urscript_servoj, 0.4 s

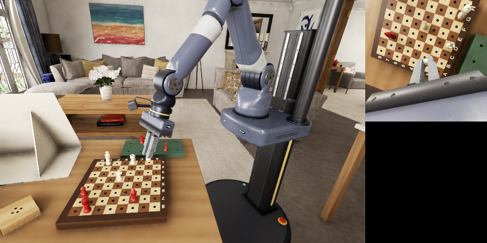R joints -13 47 89 3 24 -7, 578 122 872, 33 10 -94, 30 -95 1, 10. Torso joints 520. Base. Camera 683 601 1182, -38 -84 -39, -92 40 4
servoj([-0.2214, 0.8184, 1.5605, 0.0544, 0.4169, -0.1298])
rq_move(231)
set_torso([0.520])
set_base([0.000, 0.000, 0.0000])

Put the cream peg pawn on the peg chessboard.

servoj([-0.2874, 0.8952, 1.4755, -0.0021, 0.4217, -0.0014])
rq_move(254)
set_base([0.000, 0.000, 0.0005])
